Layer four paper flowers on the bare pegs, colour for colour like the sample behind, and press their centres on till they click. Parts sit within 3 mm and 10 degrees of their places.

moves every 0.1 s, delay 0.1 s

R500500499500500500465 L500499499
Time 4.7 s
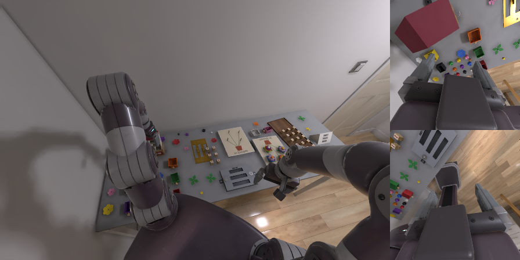C550 R580641296501600501591500459094e565531253 L445652360500600500591499459094e459543316 E523550

R494504501500498500500 L499493495
R485510505500495500500 L496484489
R474517510500491500500 L491484477
R464523514500488500500 L484492462
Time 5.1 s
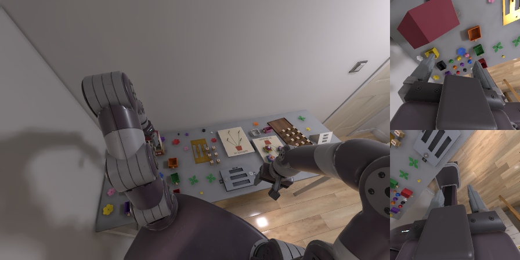C550 R573645299501600500594499466059e563533258 L442648356500600500591500459094e459540310 E523550

R459526516501487500500 L480503454
R458527516501486501500 L480513453
R457528517500486501500 L485526462
R457528518500486501500 L491540476
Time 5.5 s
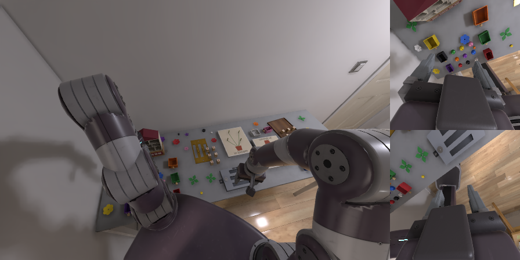C550 R555657307502600500599498486059e557540274 L434653338501600500591499459094e455539304 E523550

R458528518501486501500 L495549488
R458528518501486502500 L498552496500500501500
R457528517500486502500 L500551499
R458528517500486501500 L501547499
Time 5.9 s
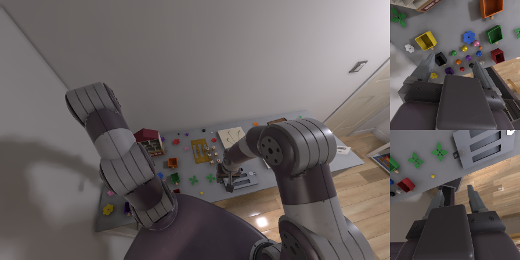C550 R537670315501600499600499507059e545550285 L433675335501600500591499459094e445552315 E523550

R458528517501485501500 L501539498
R458528517501485501500 L501530498
R458527517501486501500 L501518499
R458527517501486502500 L501507499
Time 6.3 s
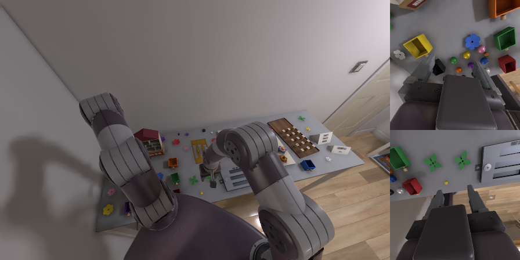C550 R519682323502600500596499528059e532564293 L433689334500600500591500459094e441563322 E523550

R462529515501487502500
R468531512500487501500
R478529509500489501500
R489526504501493501500 L501499499
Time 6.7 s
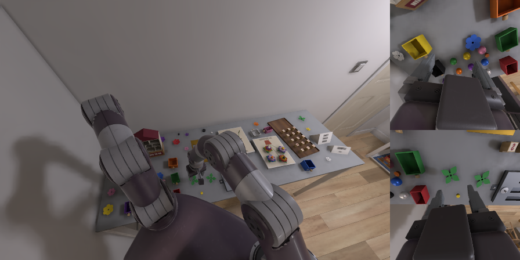C550 R505695329501600499589499546059e523578298 L433689334500600500591500459094e441563322 E523550

R497518501501496501500
hold
hold
hold
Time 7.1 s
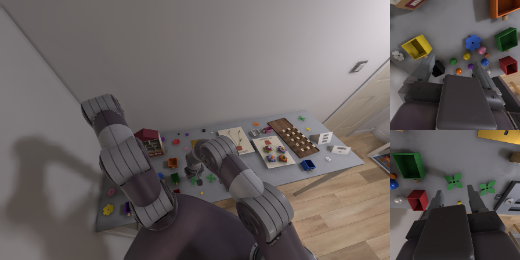C550 R504700330500600500587500549059e522582299 L433689334500600500591500459094e441563322 E523550

hold
hold
R501499498 L501498498
hold
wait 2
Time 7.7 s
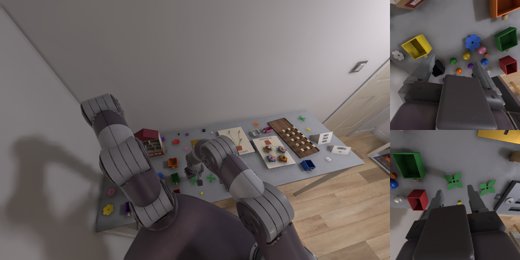C550 R504700329500600500587500549059e522582299 L433689334500600500591500459094e441563322 E523550

hold
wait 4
R498513501
R497527504
R498529502
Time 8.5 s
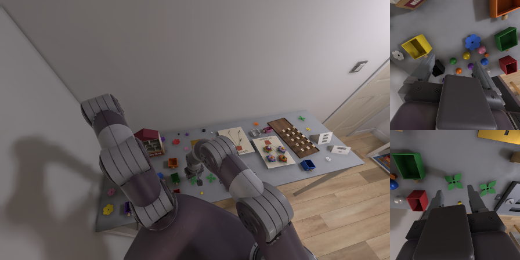C550 R504704330500600500587500549059e521588301 L433689334500600500591500459094e441563322 E523550

R500524500
R501516499
R501508499
hold
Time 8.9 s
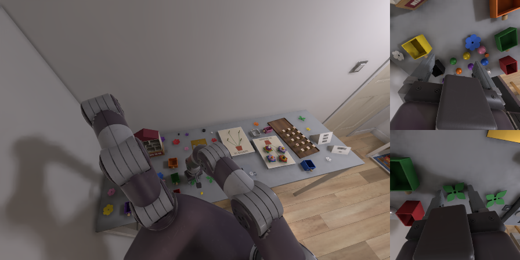C550 R503713331500600500587500549059e520595302 L433689334500600500591500459094e441563322 E523550

hold
R500499499
hold
R500499499500500500485
hold
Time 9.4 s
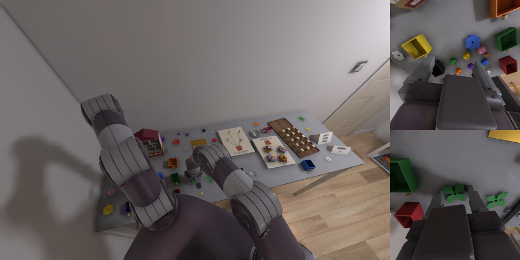C550 R503713331500600500587500549058e520595302 L433689334500600500591500459094e441563322 E523550

hold
hold
hold
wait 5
R501487499 L512499502
